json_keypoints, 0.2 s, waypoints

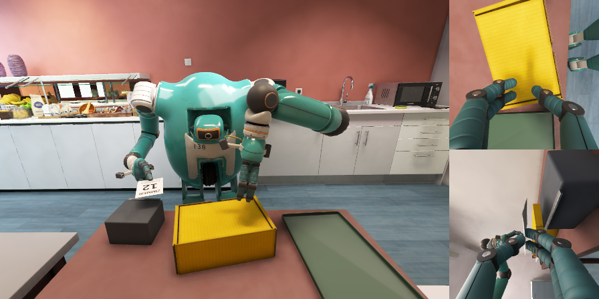R 258 -218 921, 89 45 3, 4 0 -100, 0, tips 0 -5 145, 12 7 147, -12 8 147. L 446 52 948, 3 -18 -98, -96 26 -7, 24, tips 0 21 146, 12 -20 147, -12 -20 146. Base. Camera 889 -68 1212, -94 15 -31, 17 99 -3
{"right": {"points": [150.9, -272.7, 917.2, 257.4, -218.2, 930.9, 258.1, -218.2, 911.0], "thumb": [0.0, -5.4, 145.0], "index": [11.5, 7.4, 146.9], "middle": [-11.5, 7.5, 147.1]}, "left": {"points": [442.9, 73.6, 1066.2, 425.0, 57.6, 946.6, 467.2, 46.2, 949.8], "thumb": [0.0, 20.9, 145.6], "index": [11.5, -20.0, 146.9], "middle": [-11.5, -20.1, 146.2]}, "base": [0.0, 0.0, 0.000]}

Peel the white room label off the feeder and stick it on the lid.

{"right": {"points": [167.0, -280.4, 924.7, 263.6, -209.7, 937.9, 264.5, -210.0, 917.9], "thumb": [0.0, 1.3, 141.7], "index": [11.5, -0.2, 143.8], "middle": [-11.5, 1.0, 144.4]}, "left": {"points": [443.0, 73.6, 1066.0, 424.9, 57.6, 946.4, 467.4, 46.1, 949.7], "thumb": [0.0, 20.8, 145.6], "index": [11.5, -20.7, 147.0], "middle": [-11.5, -19.9, 146.1]}, "base": [-0.1, -0.1, 0.000]}
